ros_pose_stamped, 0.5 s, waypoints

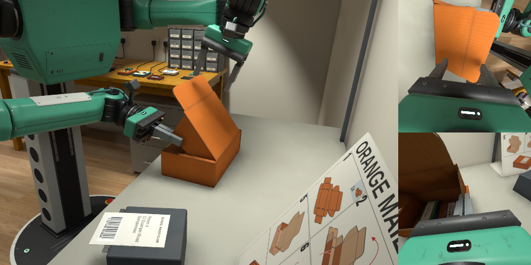R 581 -54 906, 93 23 -29, 25 -97 1, 2. L 590 73 1037, -34 -8 -94, -91 -22 35, 80. Base. Camera 1009 -572 1213, -53 75 -39, 81 59 3
right_pose: {position: {x: 0.5811, y: -0.0537, z: 0.9058}, orientation: {x: -0.795, y: -0.104, z: -0.593, w: 0.069}}
right_gripper: {position: 0.0020}
left_pose: {position: {x: 0.5901, y: 0.0727, z: 1.0368}, orientation: {x: 0.774, y: -0.608, z: -0.109, w: 0.139}}
left_gripper: {position: 0.0802}
base: {forward: 0.0000, left: 0.0000, turn_left: 0.000}

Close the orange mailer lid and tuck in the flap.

right_pose: {position: {x: 0.5817, y: -0.0542, z: 0.9038}, orientation: {x: -0.798, y: -0.104, z: -0.590, w: 0.066}}
right_gripper: {position: 0.0004}
left_pose: {position: {x: 0.5850, y: 0.0746, z: 1.0201}, orientation: {x: 0.775, y: -0.606, z: -0.108, w: 0.140}}
base: {forward: -0.0001, left: -0.0001, turn_left: 0.000}
